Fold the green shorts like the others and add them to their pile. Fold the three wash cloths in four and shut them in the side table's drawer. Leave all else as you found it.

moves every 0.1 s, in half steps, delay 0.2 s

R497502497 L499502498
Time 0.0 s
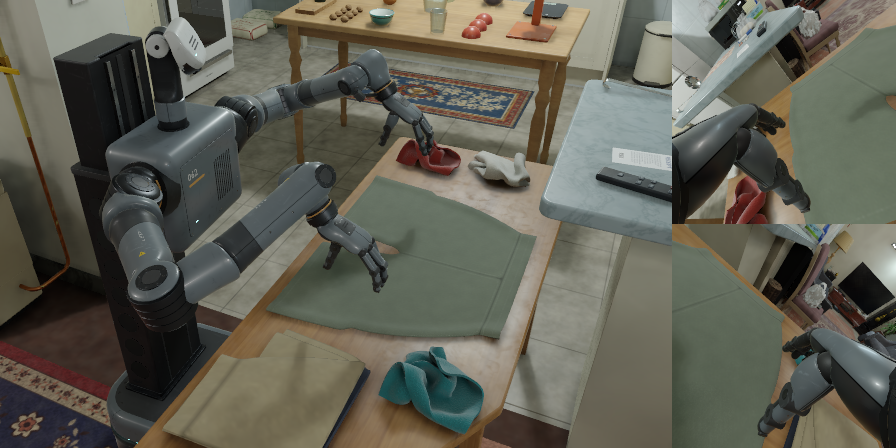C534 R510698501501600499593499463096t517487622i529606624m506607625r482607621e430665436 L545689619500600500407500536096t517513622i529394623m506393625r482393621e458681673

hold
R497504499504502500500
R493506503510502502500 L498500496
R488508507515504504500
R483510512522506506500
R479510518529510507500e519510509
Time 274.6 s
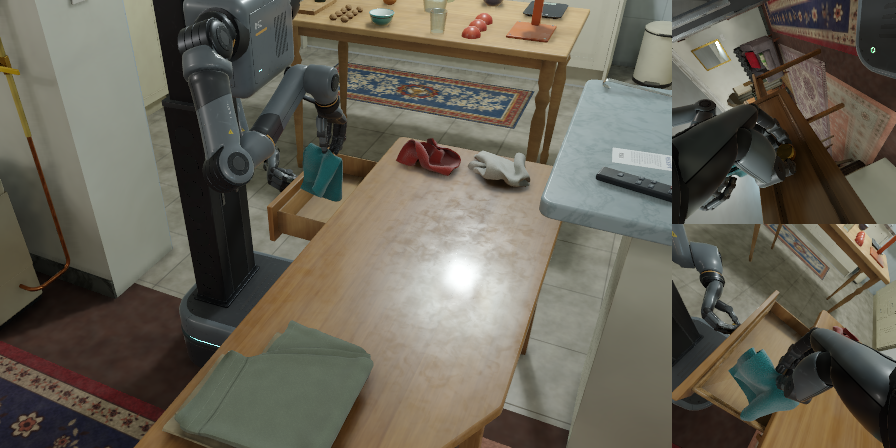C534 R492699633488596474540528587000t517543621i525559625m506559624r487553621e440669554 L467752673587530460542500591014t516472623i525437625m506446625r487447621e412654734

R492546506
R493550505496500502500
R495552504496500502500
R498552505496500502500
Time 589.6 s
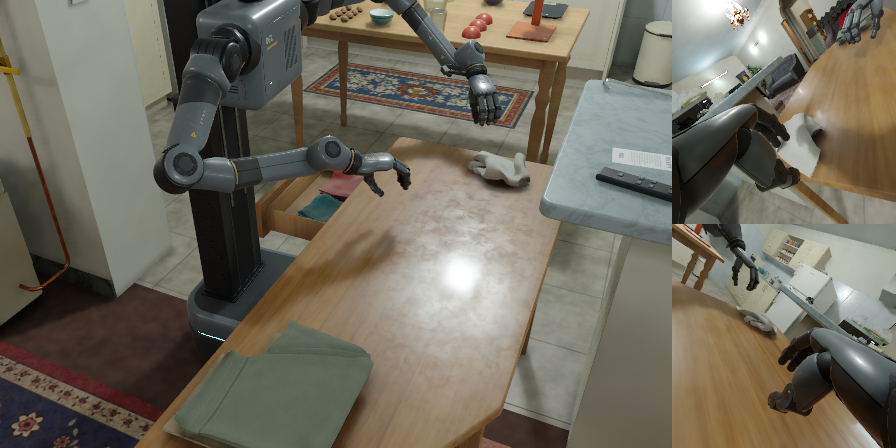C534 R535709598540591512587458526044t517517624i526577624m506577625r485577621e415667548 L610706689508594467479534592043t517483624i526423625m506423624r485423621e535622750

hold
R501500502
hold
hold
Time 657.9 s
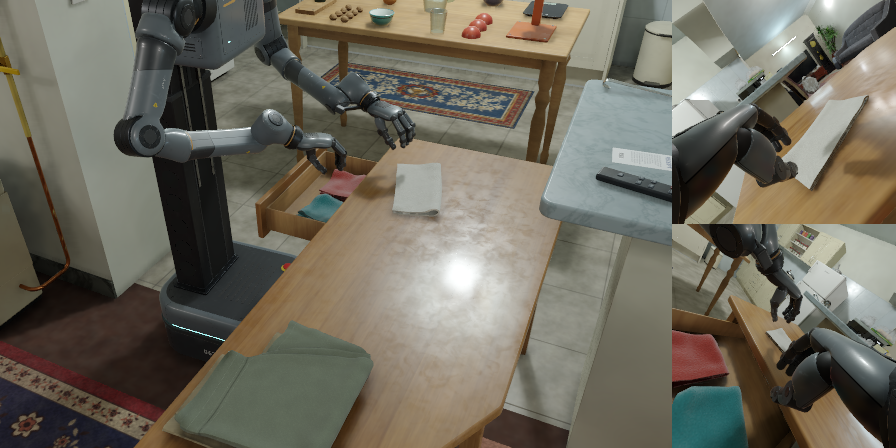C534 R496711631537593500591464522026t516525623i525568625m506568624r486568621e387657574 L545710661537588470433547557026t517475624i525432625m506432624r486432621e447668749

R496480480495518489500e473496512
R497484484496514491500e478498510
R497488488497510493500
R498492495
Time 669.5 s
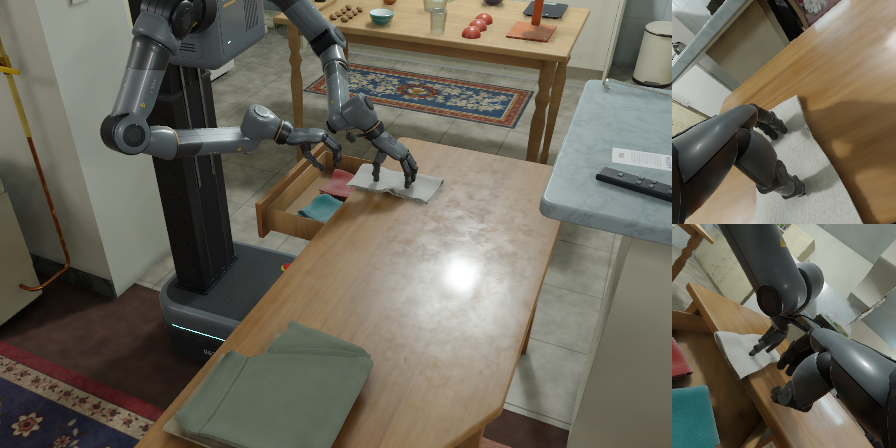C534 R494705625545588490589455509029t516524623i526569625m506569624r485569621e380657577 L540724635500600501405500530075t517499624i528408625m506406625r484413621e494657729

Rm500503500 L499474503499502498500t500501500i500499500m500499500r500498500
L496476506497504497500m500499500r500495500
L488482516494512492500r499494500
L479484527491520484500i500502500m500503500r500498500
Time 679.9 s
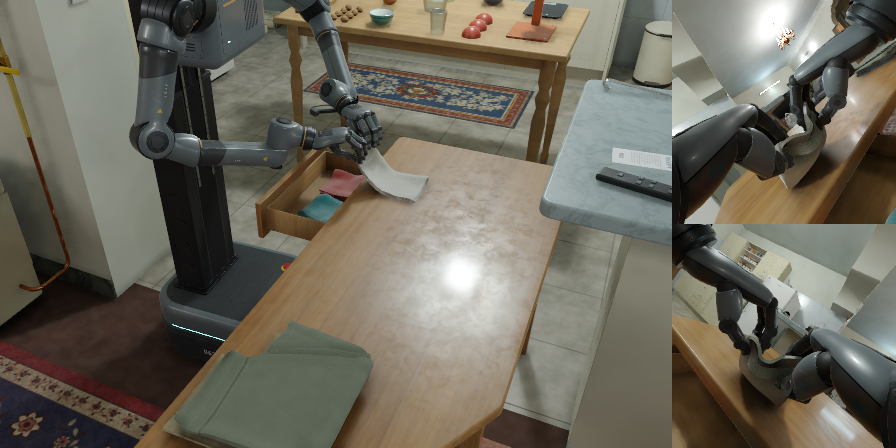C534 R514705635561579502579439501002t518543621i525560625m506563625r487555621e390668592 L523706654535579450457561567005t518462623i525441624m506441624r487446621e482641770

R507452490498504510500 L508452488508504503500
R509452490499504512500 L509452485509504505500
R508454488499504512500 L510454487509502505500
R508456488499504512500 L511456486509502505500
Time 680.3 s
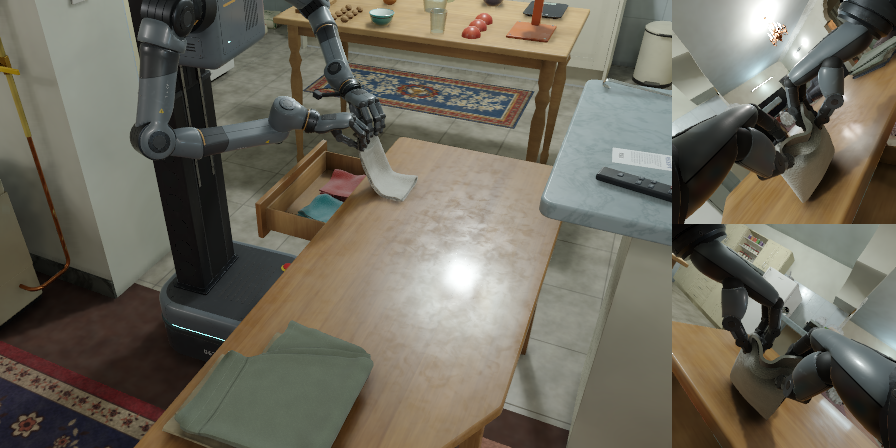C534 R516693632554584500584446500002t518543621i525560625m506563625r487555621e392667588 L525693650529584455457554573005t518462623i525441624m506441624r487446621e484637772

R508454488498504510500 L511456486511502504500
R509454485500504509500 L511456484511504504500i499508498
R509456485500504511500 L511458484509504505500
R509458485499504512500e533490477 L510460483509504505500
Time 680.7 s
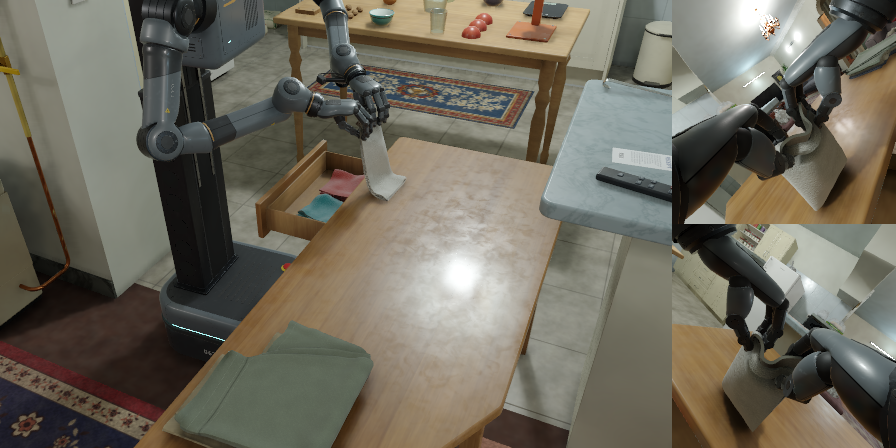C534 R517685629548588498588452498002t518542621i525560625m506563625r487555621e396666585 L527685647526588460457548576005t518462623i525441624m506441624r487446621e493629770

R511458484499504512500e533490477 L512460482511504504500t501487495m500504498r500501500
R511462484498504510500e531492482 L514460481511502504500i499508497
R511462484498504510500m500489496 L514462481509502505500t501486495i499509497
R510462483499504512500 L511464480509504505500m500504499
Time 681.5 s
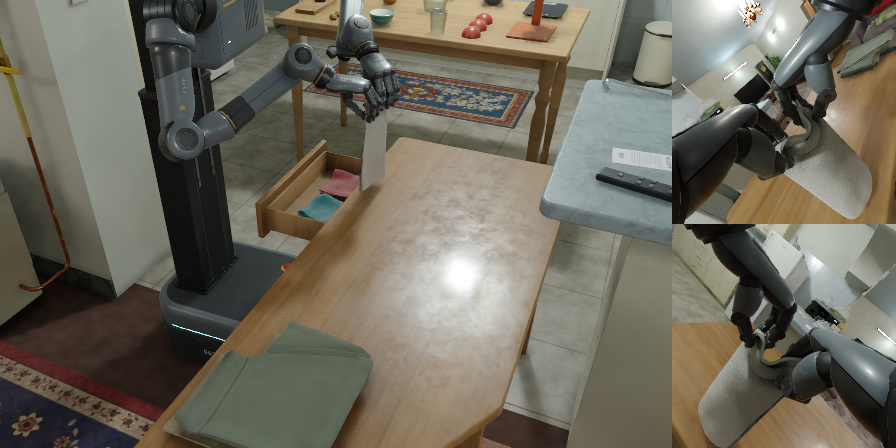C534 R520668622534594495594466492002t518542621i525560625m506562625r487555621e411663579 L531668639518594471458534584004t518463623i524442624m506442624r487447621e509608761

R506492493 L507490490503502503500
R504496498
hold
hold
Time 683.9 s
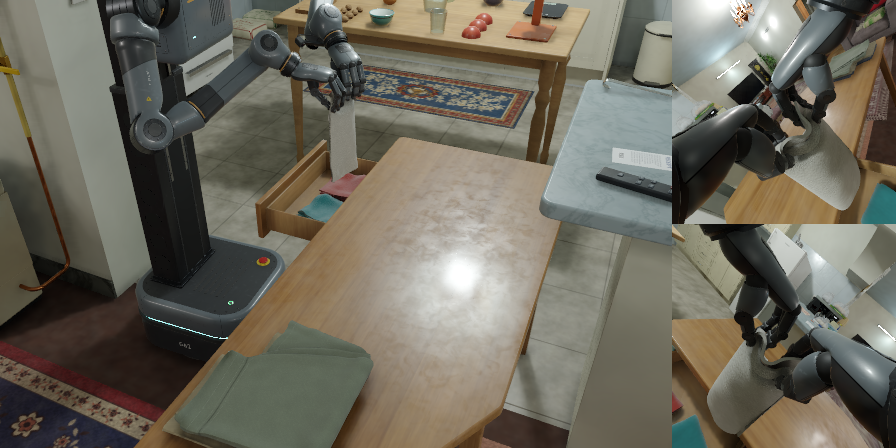C534 R496664629531595494595469492002t518542621i525560625m506562625r487554621e393662587 L507664646516595474459531586004t518463623i524442624m506442624r487447621e489603766

hold
R506504499499500503500
R503502501
hold
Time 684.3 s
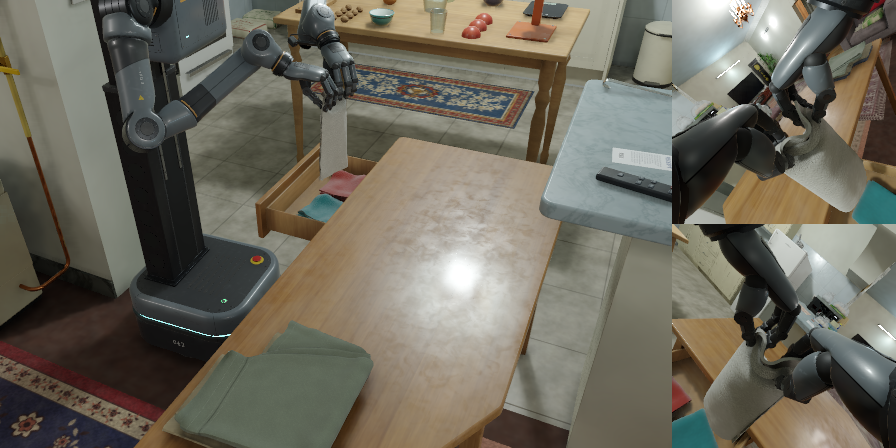C534 R493665630530595494595470492002t518542621i525560625m506562625r487554621e387662589 L505665647516595474459530586004t518463623i524442624m506442624r487447621e483603768

hold
hold
hold
hold
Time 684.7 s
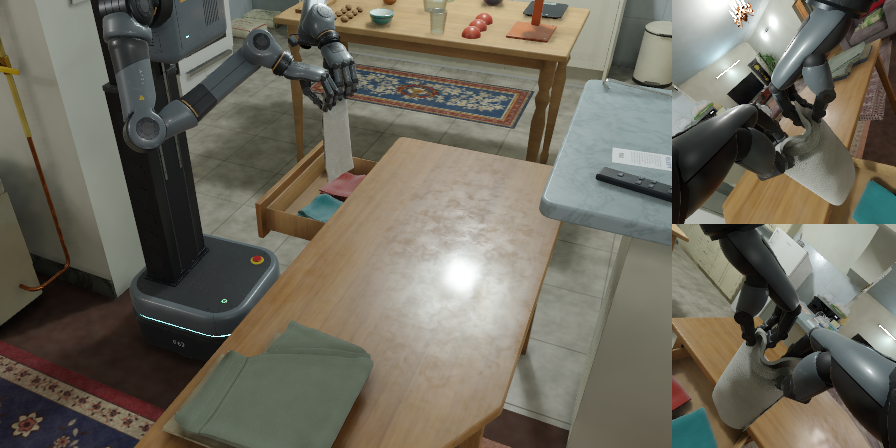C534 R492665631530595494595470492002t518542621i525560625m506562625r487554621e387662589 L504665647516595474459530586004t518463623i524442624m506442624r487447621e483603768

hold
hold
hold
hold
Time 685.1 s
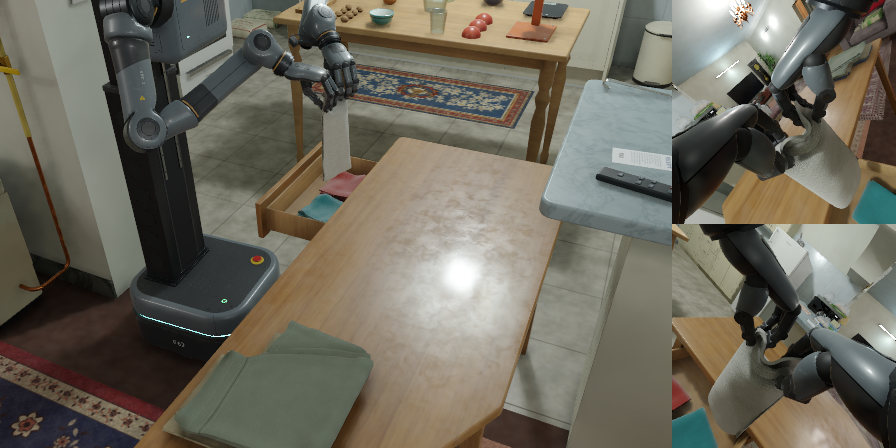C534 R493665630530595494595470492002t518542621i525560625m506562625r487554621e387662589 L504665647516595474459530586004t518463623i524442624m506442624r487447621e483603768

hold
hold
hold
hold
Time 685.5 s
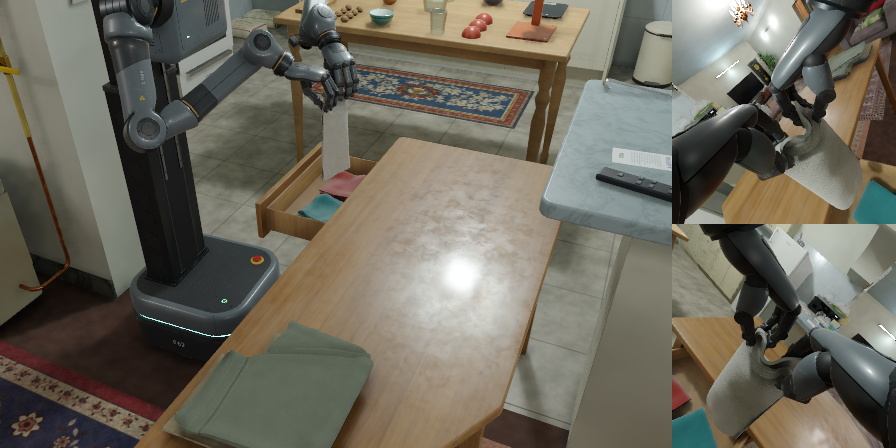C534 R493665630530595494595470492002t518542621i525560625m506562625r487554621e387662589 L504665647516595474459530586004t518463623i524442624m506442624r487447621e483603768

hold
hold
hold
hold
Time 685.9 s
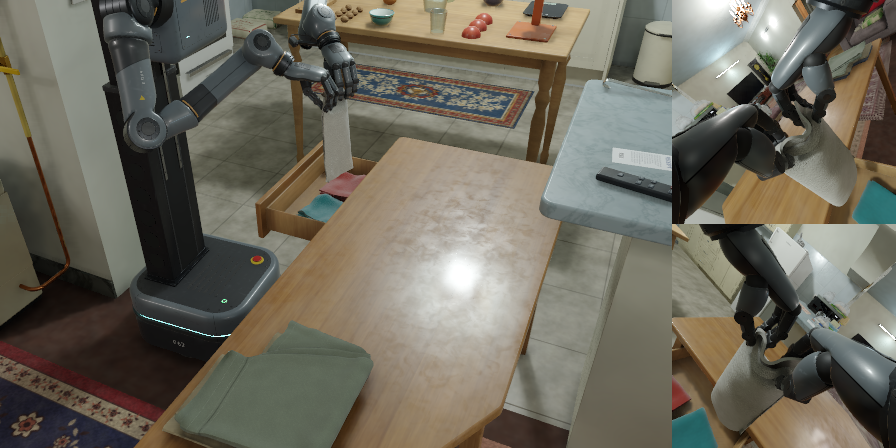C534 R493665630530595494595470492002t518542621i525560625m506562625r487554621e387662589 L504665647516595474459530586004t518463623i524442624m506442624r487447621e483603768

R498502505 L498504505
R494506507501500502500 L494506507501500502500
R491510510502500504500 L491510510502500504500
R488512512502500504500 L489512514
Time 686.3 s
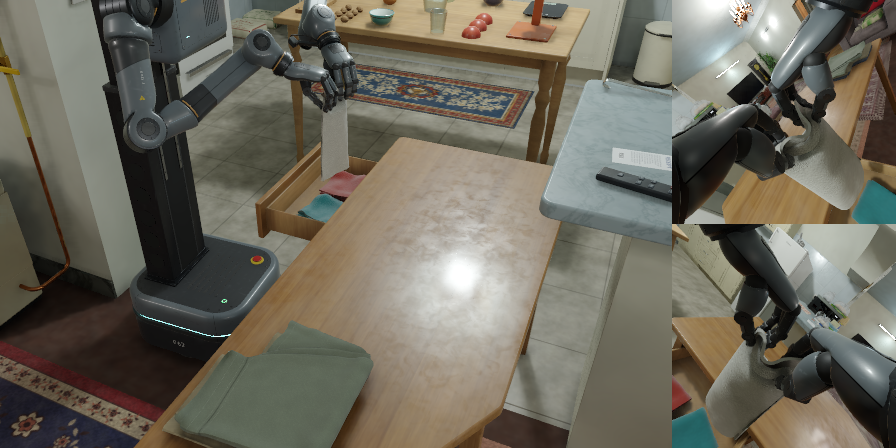C534 R492665631530595494595470492002t518542621i525560625m506562625r487554621e387662589 L504665647516595474459530586004t518463623i524442624m506442624r487447621e483603768

R487514515503500503500 L487514515503500503500
R487514515503500503500 L487514515503500503500
R487516515502500504500 L487516515502500504500
R486518513502500505500 L487518515502500505500
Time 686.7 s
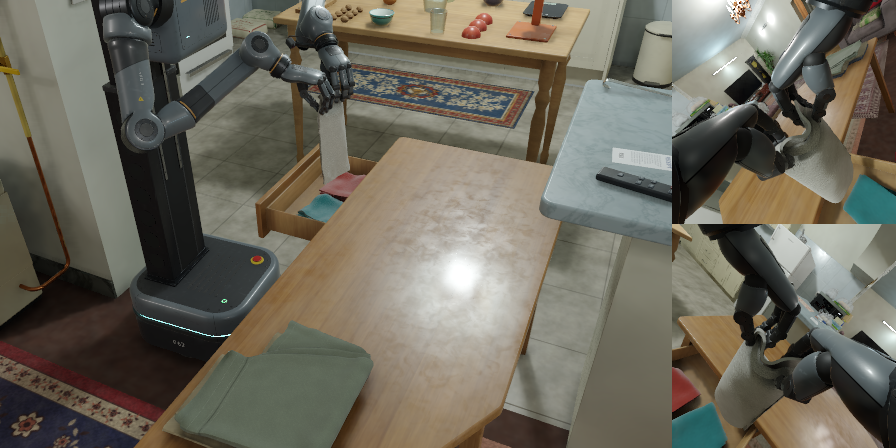C534 R489668633527596496596472491002t518542621i525559625m506562625r487554621e385663590 L501668650513596476458527587004t518463623i524442624m506442624r487447621e482603770

R488518512 L489518514504500505500
R489518514502500504500t503526487 L489516514503500503500
R488518512502500505500 L487518515502500504500
R488518512504500505500i498480492 L488518512502500505500
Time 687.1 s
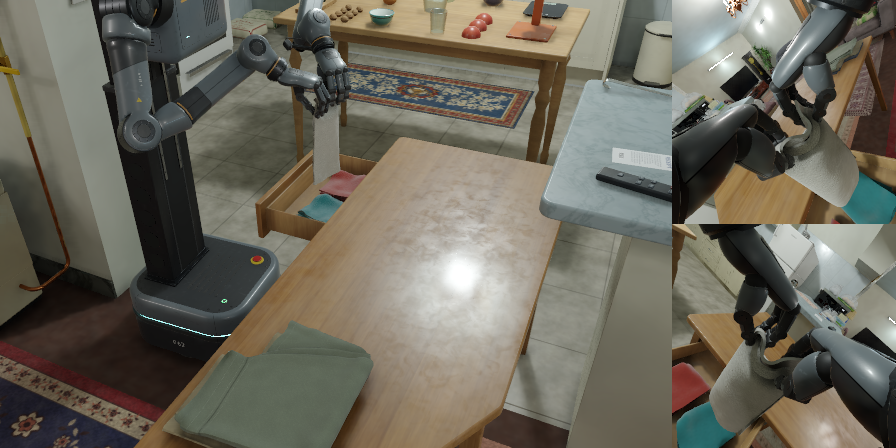C534 R487671635525597497596475491002t518542621i525559625m506562625r487554621e383664591 L498672652511597478457524587004t518463623i524442624m506442624r487447621e482604771

R488518512504500505500m500489495 L488518512
R488518512 L488520512503500503500
R488520512502500504500 L490520511504500505500
R490520511502500505500 L490520511
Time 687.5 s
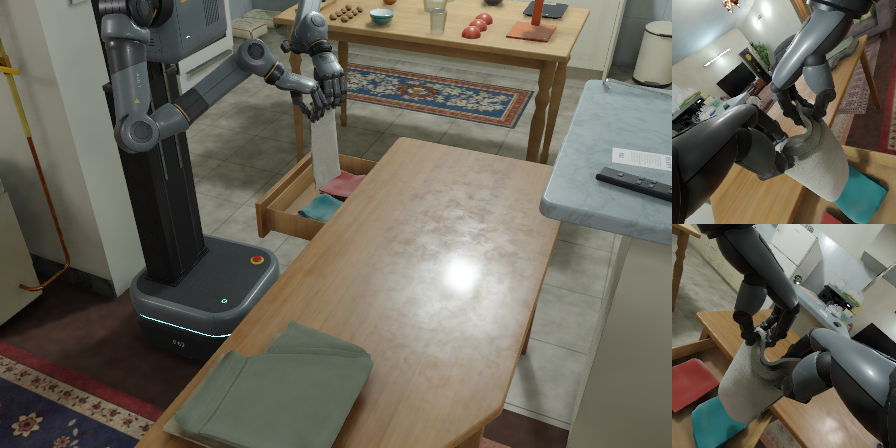C534 R483676638521598500597479490002t518541622i525559625m506562625r487554621e380665593 L495676655508598480456521587004t517463623i524442624m506442624r487447621e480605772

R490520511 L490520511502500504500
R490520511503500503500 L490520511502500504500
R489520509503500503500 L489520509502500504500
R489522509502500504500 L489522509503500503500
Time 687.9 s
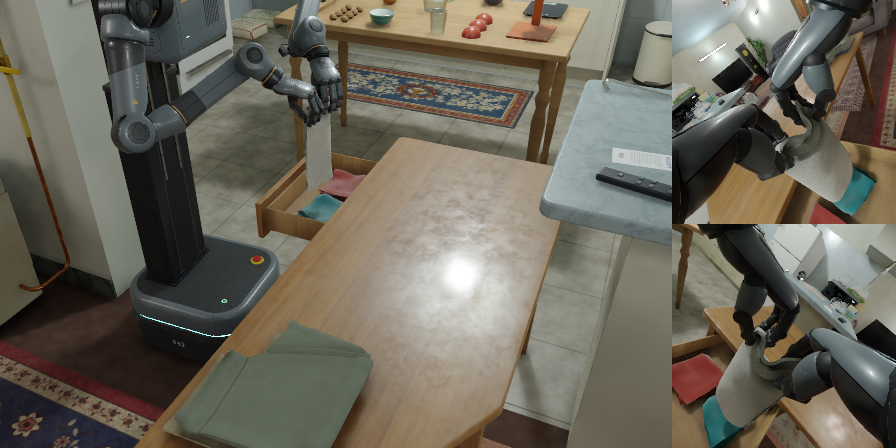C534 R481680640519598501598481490002t518541622i525559625m506562625r487554621e378665594 L493680657505598481456519588004t517463623i524442624m506442624r487447621e480606773

R489522509502500504500 L491522508503500503500
R491522508502500504500 L491522510502500504500
R491524508502500504500 L491524510502500504500
R491524508502500504500 L491524508504500505500e506504493
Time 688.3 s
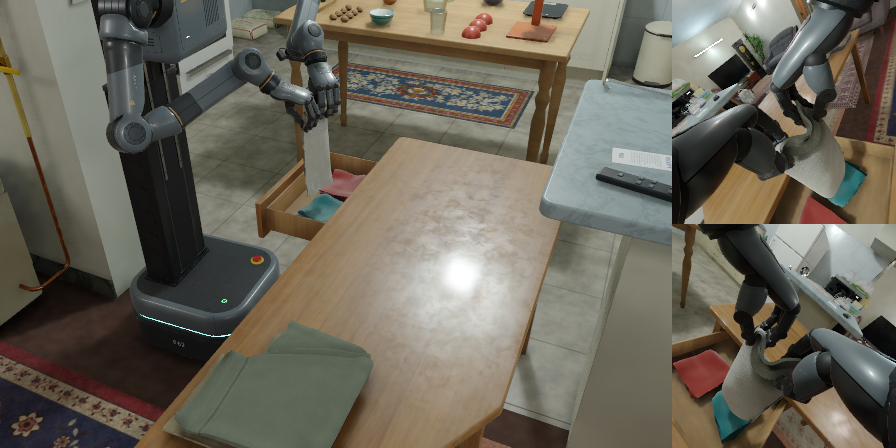C534 R478685642516599504598484489002t518541622i525559625m506562625r487554621e375666595 L490685659502599483455516588004t517463623i524442624m506442624r487447621e479609773

R492522508502500504500 L492522508e506506489
R494518507503500503500 L494518507502500504500e502508495
R494514507 L493516505e502508495
R495512504501500502500 L495512504501500502500
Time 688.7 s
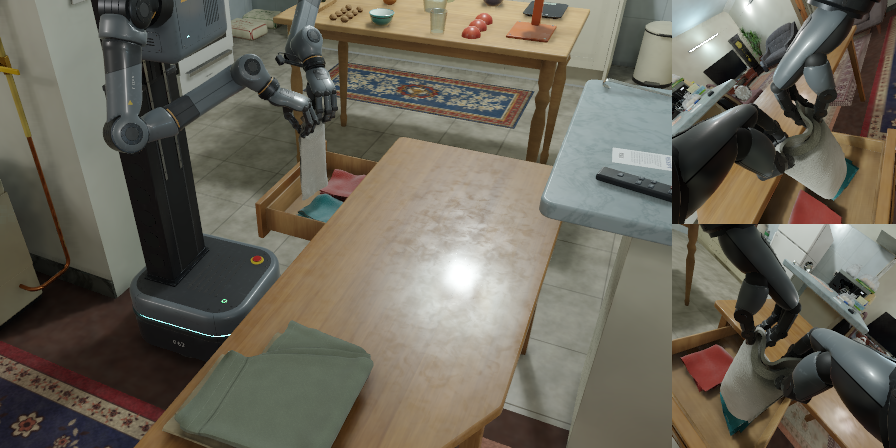C534 R477689643514599505598486489002t518541622i525559625m506562625r487554621e373666595 L488689660500599485455513588004t517463623i524442624m506442624r487447621e480610772

hold
hold
R501502502
hold
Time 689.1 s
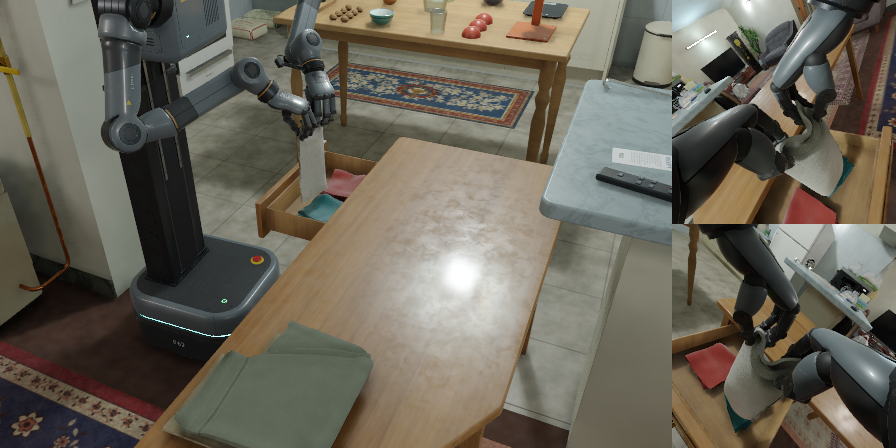C534 R476691643513599506599487489002t518541622i525559625m506562625r487554621e372666596 L487691660499599486455512588004t517463623i524442624m506442624r487447621e479611772

hold
hold
hold
R500498504
hold
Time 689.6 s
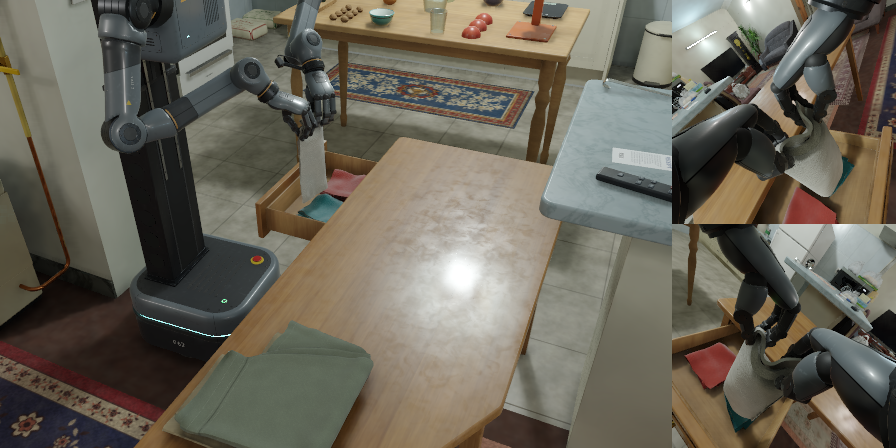C534 R476691643513599506599487489002t518541622i525559625m506562625r487554621e372666596 L488691660499599486455512588004t517463623i524442624m506442624r487447621e479611772

R501500502
hold
hold
hold
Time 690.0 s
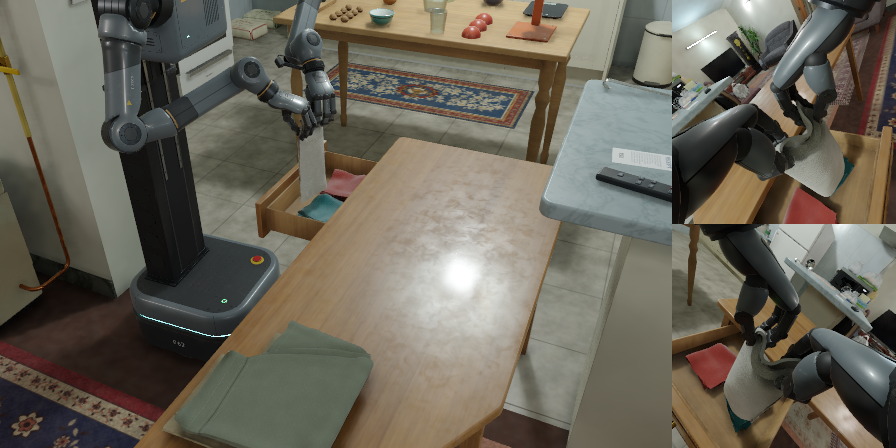C534 R476691644513599506599487489002t518541622i525559625m506562625r487554621e372666596 L488691660499599486455512588004t517463623i524442624m506442624r487447621e479611772

hold
hold
hold
L501502502
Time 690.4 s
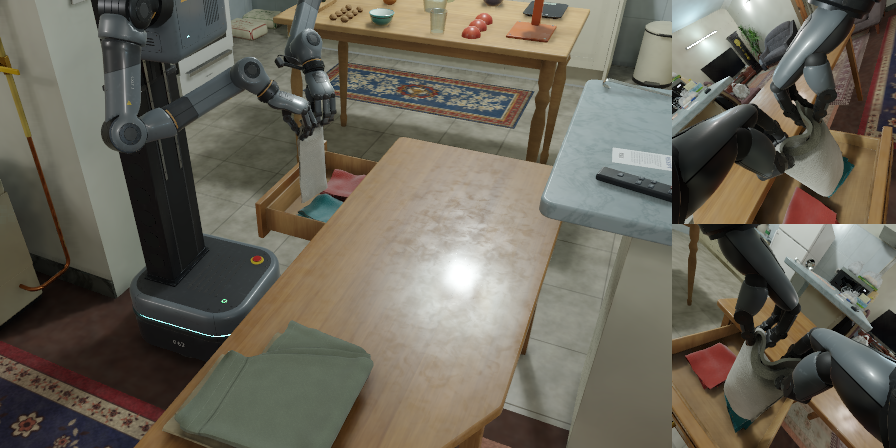C534 R476691643513599506599487489002t518541622i525559625m506562625r487554621e372666596 L488691660499599486455512588004t517463623i524442624m506442624r487447621e479611772

R501504502 L501506502
R501510502 L499510503
R499514503 L499514503
R499516503e496496491 L502516504
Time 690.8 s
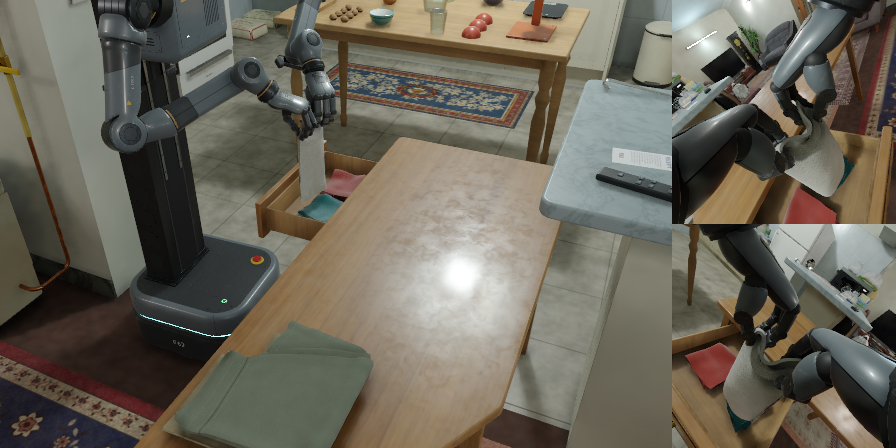C534 R476691643513599506599487489002t518541622i525559625m506562625r487554621e372666596 L488691660499599486455512588004t517463623i524442624m506442624r487447621e479612772

R501518502e496496491 L502518504
R502520499 L501520502
R502520499 L502520499499500498500
R504518498 L505518498
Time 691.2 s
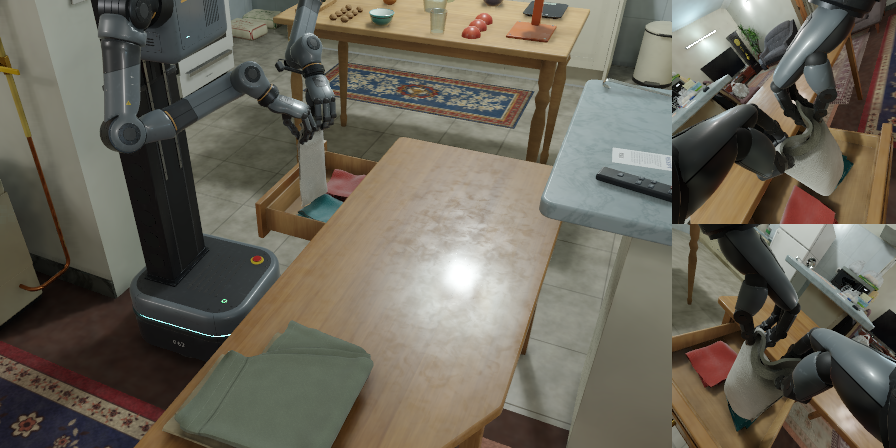C534 R476694644513599506599487489002t518541622i525559625m506562625r487554621e371666595 L488694661499599486455512588004t517463623i524442624m506442624r487447621e479614772

R511518495497498499500 L511516495498500496500
R518516490497500497500 L516518491497500497500
R520516487498500496500 L519518489
R521518489498500496500 L523518488498500496500
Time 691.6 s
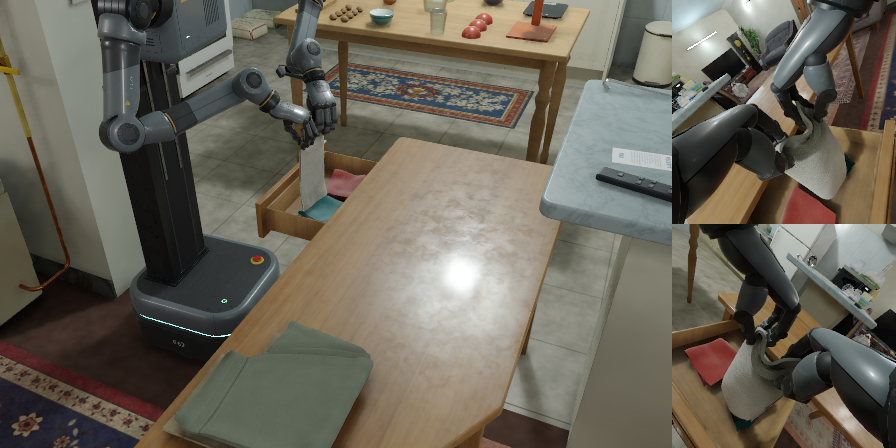C534 R477698643514599505599487489002t518541622i525559625m506562625r487554621e371666595 L489698660501599485455513588004t517463623i524442624m506442624r487447621e479617771

R520520487497500497500 L522520486498500496500
R520520487497500497500 L520520487497500497500
R522522486498500496500 L520522487497500497500
R523524488498500495500 L521524489496500495500
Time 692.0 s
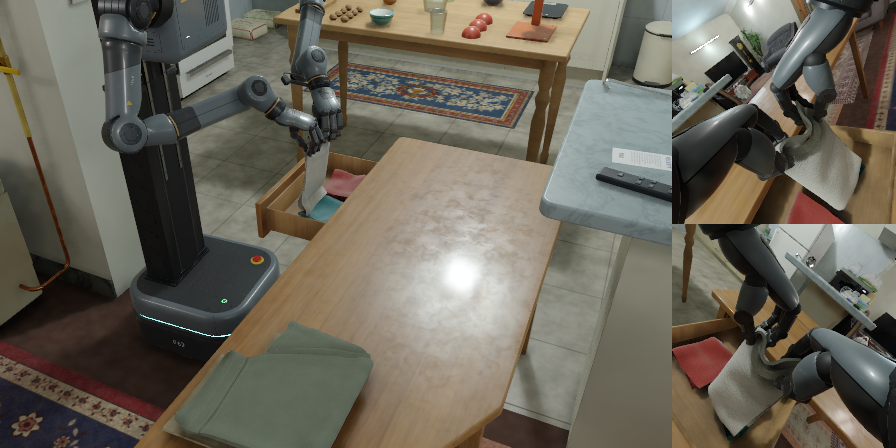C534 R481702640516599503598485489002t518541622i525559625m506562625r487554621e373666595 L493702657503599484455516588004t517463623i524442624m506442624r487447621e479622768

R523524488 L522524486
R520524487497500497500 L522524486498500496500
R520524487497500497500 L522524486498500496500e502522480
R521526489498500496500 L519526488496500495500e498524481
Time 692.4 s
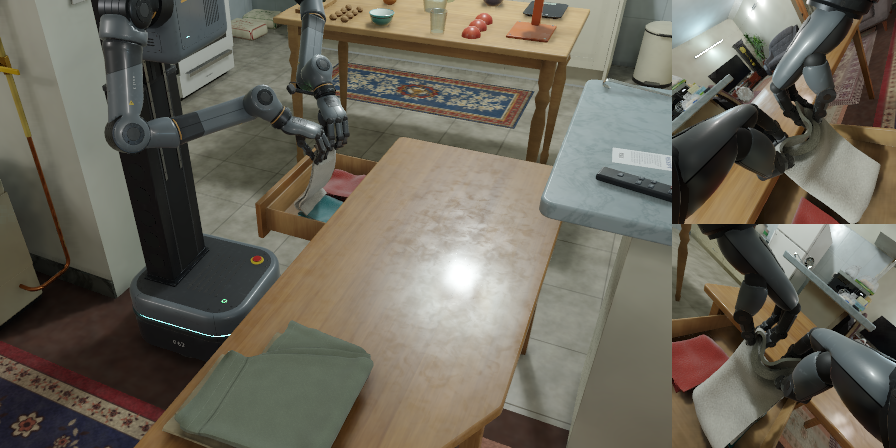C534 R487707636519598502598481490002t518541622i525559625m506562625r487554621e375666595 L498707653505598481456519588004t517463623i524442624m506442624r487447621e479628764

R521526489498500495500 L519526488e495528483
R519528488 L519526489497500497500e492530482
R516526491497500497500 L518526490497500497500e492528482
R514524492498500496500r500499500 L516524491498500496500
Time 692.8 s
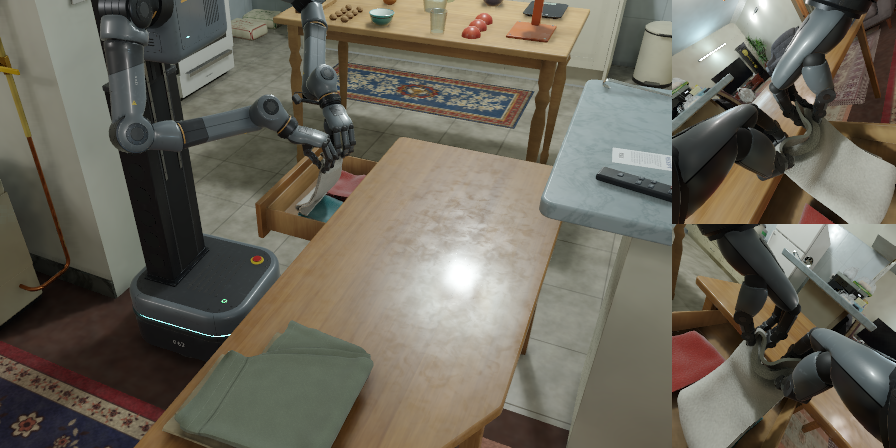C534 R491712633521598500597479490002t518541622i525559625m506562625r487554621e376667596 L502712650508598480456521587004t517463623i524442624m506442624r487447621e478632762

R513520494498500496500 L512520493498500496500
R508514494 L509514496
R505508498 L504508500
hold
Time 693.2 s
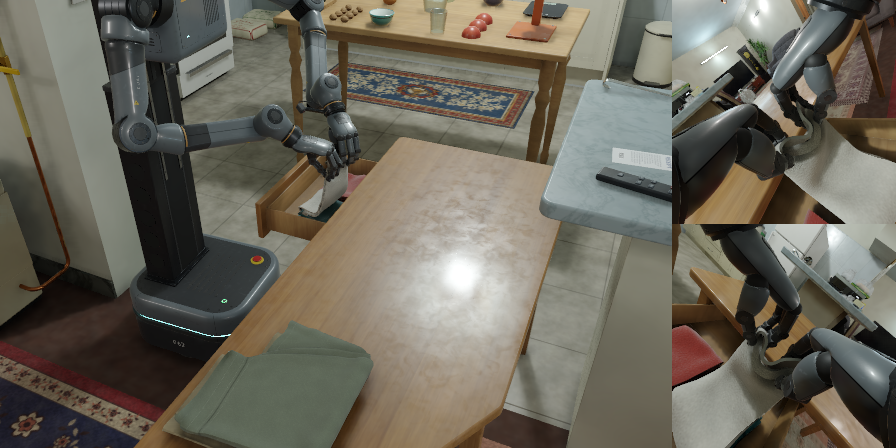C534 R494717631524597498597476490002t518542622i525559625m506562625r487554621e378667598 L506718648510597478457524587004t517463623i524442624m506442624r487447621e476638758

L501502502
hold
hold
hold
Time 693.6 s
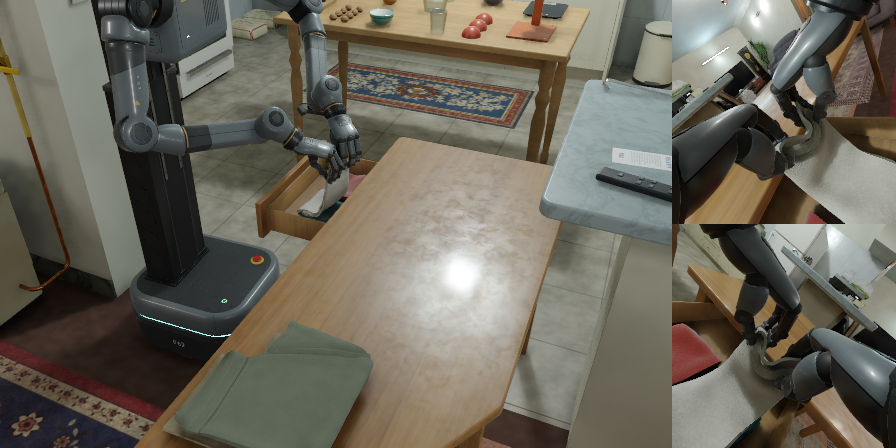C534 R495718630524597498597476490002t518542622i525559625m506562625r487554621e378667598 L506718648510597478457524587004t517463623i524442624m506442624r487447621e476639758

hold
R501504502 L501504502499500498500
R501508502499500498500 L503510501
R503514501 L502514499497500499500
R502518499497500497500 L502516499497500497500
R502520499 L500520500
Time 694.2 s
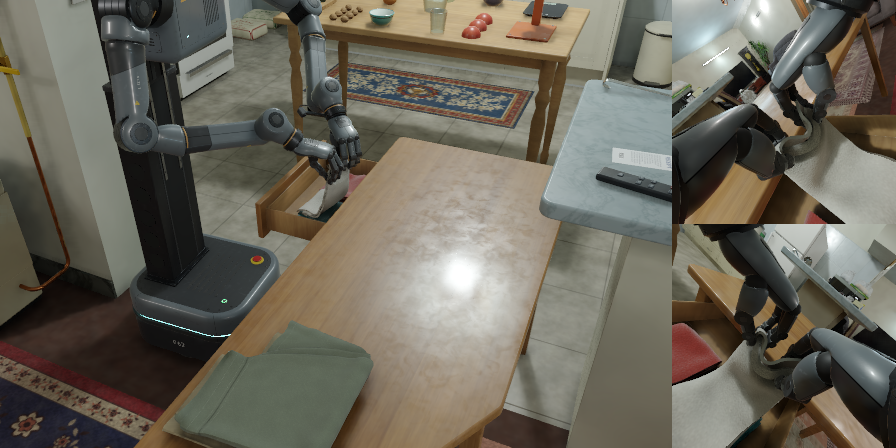C534 R495719630525597498596475491002t518542622i525559625m506562625r487554621e378668598 L507719648511597478457525587004t517463623i524442624m506442624r487447621e475640758

R502520499498500496500e496502502 L500522500498500496500
R502520499498500496500 L501522502498498496500
R501522502 L501522502497498497500
R501522502499500498500 L501522502
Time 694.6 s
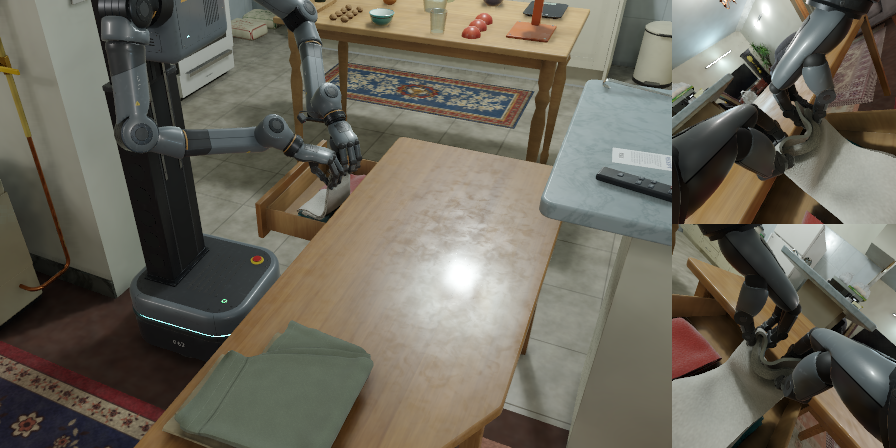C534 R495724630527596496596473491002t518542622i525559625m506562625r487554621e378669600 L507724647513596476457527586004t517463623i524442624m506442624r487447621e470646757

R503522501498500496500 L496524502
R501520502 L499520503499500498500
R499518503 L499516503
R497514503497500499500 L493514505499500498500
